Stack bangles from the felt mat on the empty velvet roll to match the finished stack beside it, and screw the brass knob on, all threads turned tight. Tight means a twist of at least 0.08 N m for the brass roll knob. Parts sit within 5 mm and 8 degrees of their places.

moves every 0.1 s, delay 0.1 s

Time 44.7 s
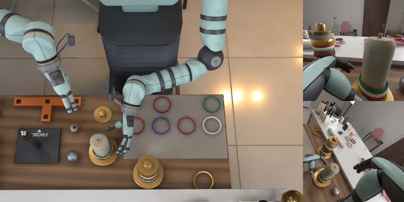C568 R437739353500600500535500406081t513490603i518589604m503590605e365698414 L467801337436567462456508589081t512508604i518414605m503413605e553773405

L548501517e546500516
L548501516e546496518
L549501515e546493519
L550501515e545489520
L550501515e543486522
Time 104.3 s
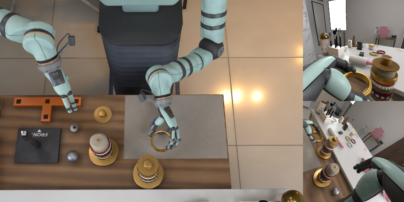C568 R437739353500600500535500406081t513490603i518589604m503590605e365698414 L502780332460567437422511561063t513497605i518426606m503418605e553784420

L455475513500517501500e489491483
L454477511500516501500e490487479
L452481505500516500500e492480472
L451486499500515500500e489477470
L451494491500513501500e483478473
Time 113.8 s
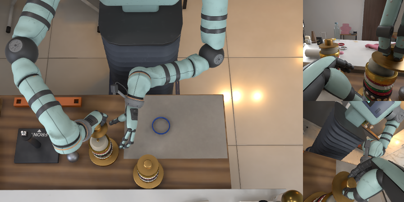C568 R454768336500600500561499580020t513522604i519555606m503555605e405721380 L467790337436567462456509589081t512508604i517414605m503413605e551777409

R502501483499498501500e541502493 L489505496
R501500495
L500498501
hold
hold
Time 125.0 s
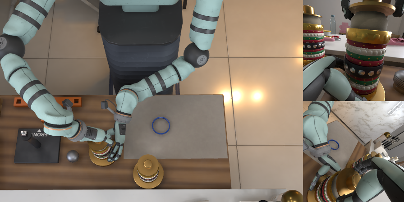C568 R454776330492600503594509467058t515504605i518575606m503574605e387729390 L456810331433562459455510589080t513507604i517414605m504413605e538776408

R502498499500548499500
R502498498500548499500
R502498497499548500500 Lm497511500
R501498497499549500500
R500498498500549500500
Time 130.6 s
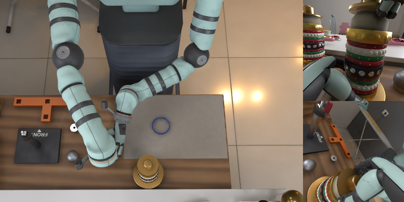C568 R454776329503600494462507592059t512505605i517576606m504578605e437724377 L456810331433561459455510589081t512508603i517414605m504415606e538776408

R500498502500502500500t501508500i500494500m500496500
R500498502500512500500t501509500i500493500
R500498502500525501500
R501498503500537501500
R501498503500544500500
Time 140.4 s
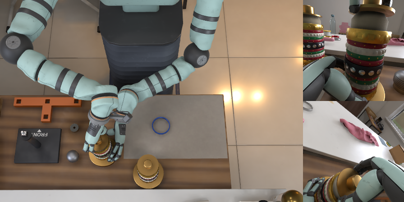C568 R455777329504600505442507419056t512505604i518574605m504573605e402718381 L456810331432561459456510589080t513506604i517414605m503413605e538776408

Rt501507500i500499500m500499499
Rt500502500m500499500
Rt500499500i500501500m500501500
Rt500499500m500502500
Rt500499500i500502500m500503500 Lm497509500
Rt500499500i500503500m500503500
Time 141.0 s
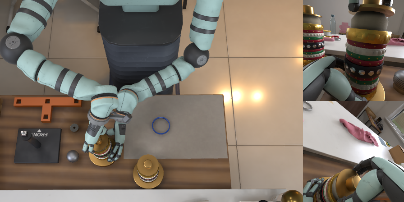C568 R454777329504600505442506419061t512502604i518576605m504575605e402717381 L456810331432561459455510589080t513506604i517414605m503414605e538776408

Rt500495500i500506500m500506500
Rt500489499i500508500m500510500
Ri500508500
Rt501495500
Lm497509501
hold
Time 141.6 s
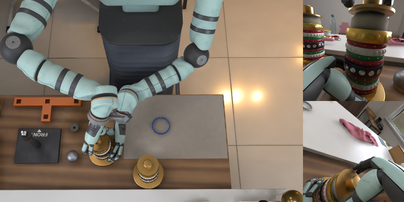C568 R454777329504600505442506419081t512491604i518586605m504586606e402717381 L456810331432561459455510589080t513507604i517414605m503414605e538776408

R501499501500498500500
R501498501500488500500t500501500
R500498501500475500500 Lt498495500
R500499501500464500500
R500499501501456499500
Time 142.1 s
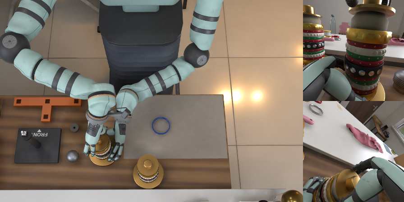C568 R455777329502600506459507409081t513493604i518586605m504586605e398719383 L456810331432561459455510589080t513507604i517414605m503414605e538776408

R500499501501452499500e473505516 Lt498495501
R501499501500452500500
R501499501500452500500 Lm497510501
R500498501500452499500 Lt498495501
R500498501500452499500
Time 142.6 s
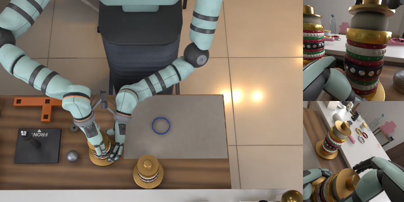C568 R454777329496600507545508411081t513493604i518586605m504586605e386722390 L456810331433561459455510589080t513507604i517414605m503414605e538776408

R500499501500452499500
R501499501500452499500
R501498501500452500500
R501499501500451500500 Lt498495500
R501499501500451500500
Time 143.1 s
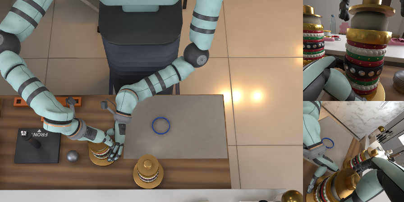C568 R454777329493600501598507481081t513493604i518586605m504586605e390728388 L456810331433561459455510589080t513507604i517414605m503414605e538776408

R500499501500452500500
R500498501500452500500 Lt498495501
R501498501500452501500
R500499501499452502500
R500499500499452502500
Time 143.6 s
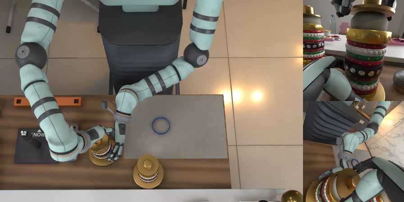C568 R454777329496600495567506574081t513493604i518586605m504586605e417727378 L456810331433561459455510589081t513507603i517414605m503414605e538776408

R500498500499452501500
R500497501499452501500 Lm497508500
R500498501499453502500
R499498501499460503500
R499497501499469502500t500505501i499498500m500498500
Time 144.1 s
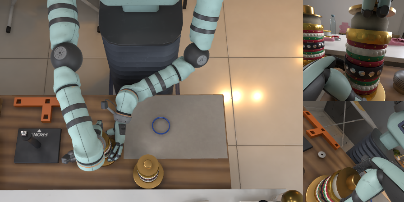C568 R454777329503600493491507599081t513493604i518586605m504586605e438724377 L456810331432561459455510589081t513507604i517414605m503414605e538776408

R499498501499483501500t500510501i499492500m500492500 Lt499495500
R499498502500495501500t500512500i500488500m500489500
Rt500504500i500496500m500501500
Rt500502501m500502500 Lt499495501
Rt500504501i500498501m500502500 Lt498495501
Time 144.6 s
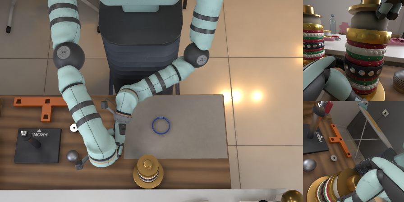C568 R454777329503600494462507592064t513503605i518579605m504580606e438724377 L456810331432561459456510589081t513507603i517414605m503414605e538776408

Rt500507501i500496501m500497500
Rt500508500i500494501m500496500 Lm498508501
hold
Ri500494501m500498500
R500498502500502500500t500506499i499493500m500498499
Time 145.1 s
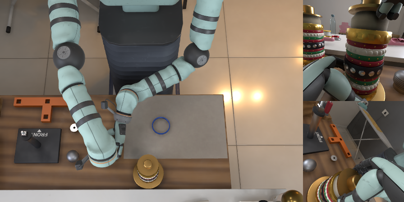C568 R454777329502600494463507593059t513506606i518578606m504578606e438724377 L456810331432561459455510589081t513507603i517414605m504414605e538776408

R500498502500512500500m500498500
R500499502500524500500t500507500i499493500 Lm497507502
R501498503499536500500t500509500i499491500m500497500
R501498503499544500500m500496500
R500499503500548500500i499490500
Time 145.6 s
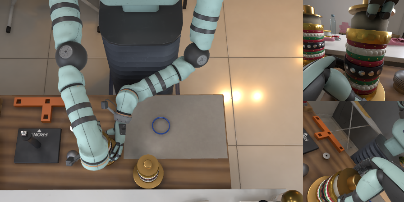C568 R454777329499600492505508600058t514506605i518578605m504576605e433724377 L457810331432561459455510589080t512507603i517414605m504414606e538776408

R501499502501548500500m500498500
R501498502500548499500t500510499 Lt499495501m497508500
R501498502500548499500
R501498501500548499500
R501497501500548499500 Lm497507500
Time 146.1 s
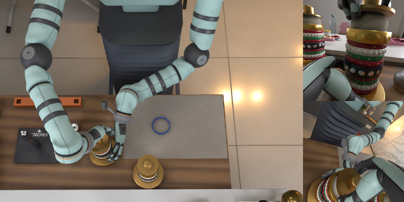C568 R454777329493600496583508556057t513506605i518576605m504574605e405729381 L456810331433562459455510589080t512507604i517414605m503414605e538776408

R501497501500548499500
R502498500499548499500
R502498500499548499500
R502497500500548499500
R502498499500548499500
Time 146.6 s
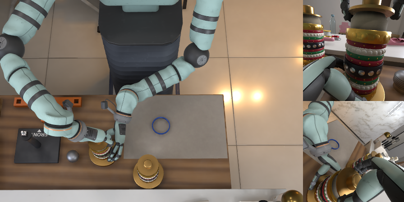C568 R454777330492600502594508467056t513506605i518576605m504574605e387728390 L456810331432562459456510589080t513506604i517414605m503413605e538776408

R502498499500548499500
R501497499500548499500i500494501
R501498499499548500500
R501498499499548500500 Lm498508501
R501497498500548500500
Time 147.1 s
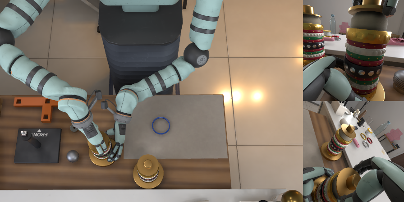C568 R454777329497600507540508408057t513505605i518576606m504574605e386723390 L456810331432561459455510589080t513506604i517414605m503413605e538776408

R500498498500549500500
R500498498499548501500t504511500i499495500 Lm497509501
R500497499500541501500 Lt499496501
R500497499500532501500t508512500i498497499
R500498499500518501500 Li501501500
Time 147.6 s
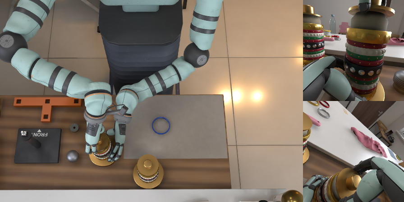C568 R454777329504600506451507413058t507504604i519575606m504574605e400719382 L456810331432561459456510589080t513506604i517414605m504413605e538775408

R500498499500507501500t512513501i498495500 Lt500497500
Lt500497500
hold
Rt509510501i498496500
Rt503503500i499498500 Lt501497500
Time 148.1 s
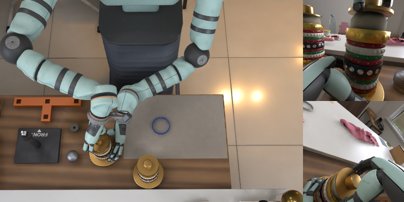C568 R455777329504600505443507418059t507503604i519576605m504574605e401718381 L456810331432561460456510589079t512505604i518414605m504413605e538775408

Rt500499500i500501500m500501500 Lt501497501m497510501
Rt500499500m500502500
Rt501499500i500502500m500503500 Lt501498500m497510500
Rt501499500i500503500m500503500 Lm497509500
Rt502495500i500506500m500507500
Rt506490500i499509500m500511500
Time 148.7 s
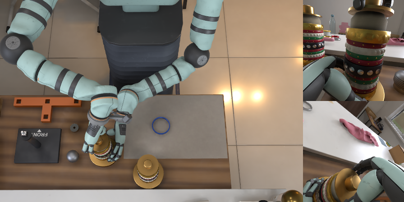C568 R454777328504600505442507419067t506499604i519580605m504578605e401718381 L457810331432561459456510589079t513506603i518414605m504414605e538776408

Rt507490499
Rt505495500
Rt503500500
hold
R501497501 L501500501
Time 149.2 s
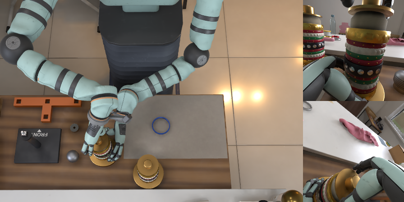C568 R454777328504600505442507419081t513491603i518587605m504587605e402718381 L456811331433561459455510589079t513506603i518414605m504414605e538776408

R501489501 L505494503
R499478502 L510487506
R492468506 L520483512t500500501m499502500
R485461511 L529481518t499503501m502494500e534507509
R477464517 L532481521m502492500e537506510
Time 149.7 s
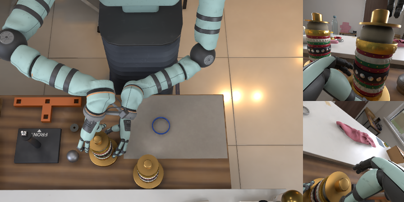C568 R451764330504600505442507419081t513491604i518587605m504587605e397710383 L465804336432562460455509589075t513505604i518414605m501421606e548779411

R471471519 L531483520e533505512
R474479516 L524487515t500501500m501497500e525503510
R482486511 L517491509
R491492506 L509495504
L503498502
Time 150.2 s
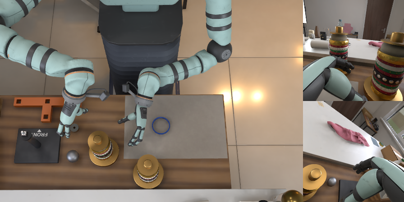C568 R439754338504600505442507419081t513491604i518587605m504587605e386703390 L476799342432562460455509589081t513508604i518414605m503414606e560780416

hold
hold
hold
hold
L500498501
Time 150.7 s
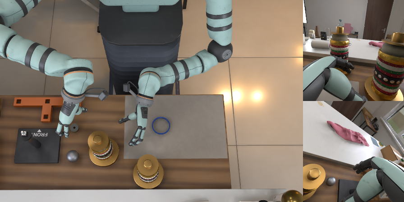C568 R439754337504600506442507419081t513492604i518587605m504587605e386703390 L476799342432562460455509589081t513508604i518414605m503414606e560780416

L500498501
R500498502
hold
hold
R501499501
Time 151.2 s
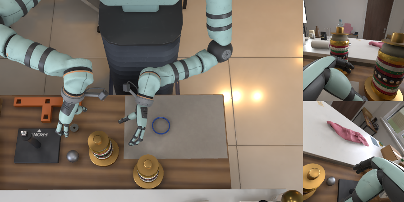C568 R439754338504600506442507419081t513491604i518587605m504587605e385703390 L476799342432562460455509589081t513508604i518414605m503414606e560780416

hold
hold
hold
hold
hold
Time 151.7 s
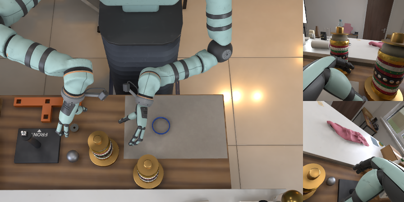C568 R439754338504600506442507419081t513491604i518587605m504587605e386703390 L476799343432562460455509589081t513508604i518414605m503414606e560780416

done
